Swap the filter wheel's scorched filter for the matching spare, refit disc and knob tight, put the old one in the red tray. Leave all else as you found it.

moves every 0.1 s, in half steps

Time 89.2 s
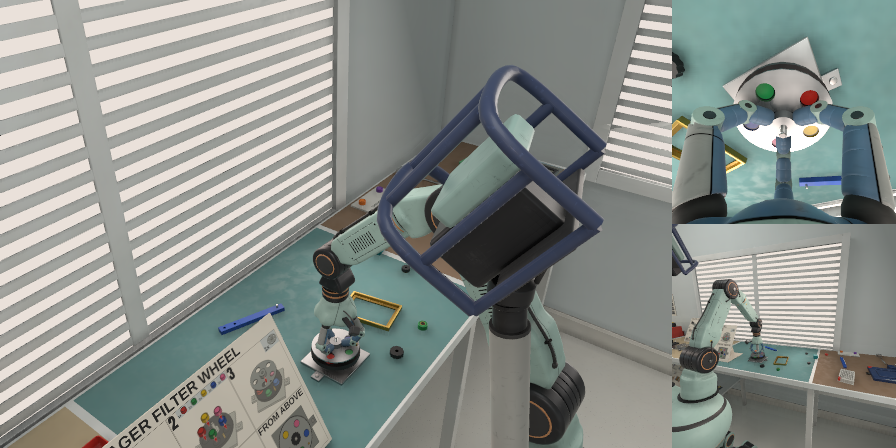C532 R506745505500600500400500505024t500479632i517510632m483509632e559627463

R502484500t500495500i504502500m496502500
R502464500500498500500t500499500i500500499m500501500
R510452501500486500500t500496500i504503500m496503500
R522450501500470500500t500495501i505503501m495503501
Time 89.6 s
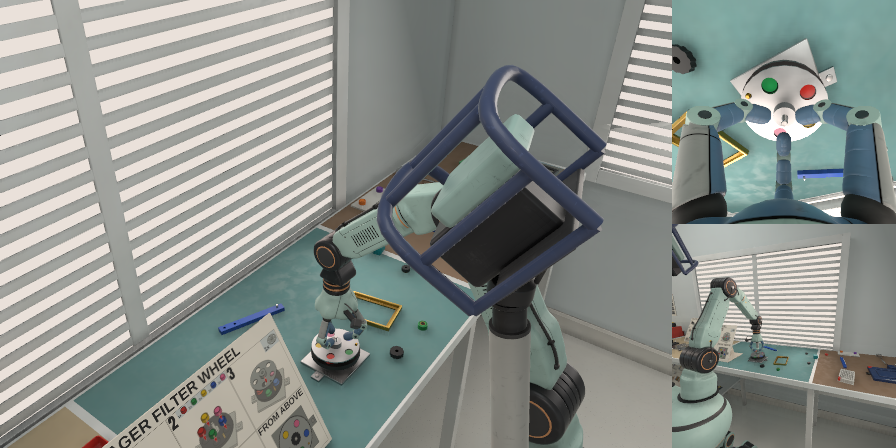C532 R507738505500600500400500501031t500476632i520511631m480511632e562625461

R540470503500448500500i506504501m494503501
R554492505498432500500
R559502508498422500500
R560502506500420500500t500499500m499501500
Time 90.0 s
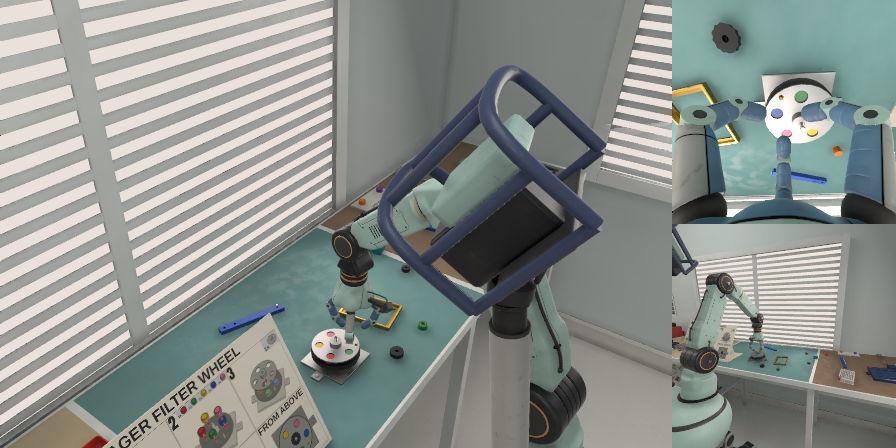C532 R516734505500600500407499463043t500471633i525515633m475514633e569622458

R560502504500420500500
R560504506500420500500
R560504506500420500500
R560504506500420500500
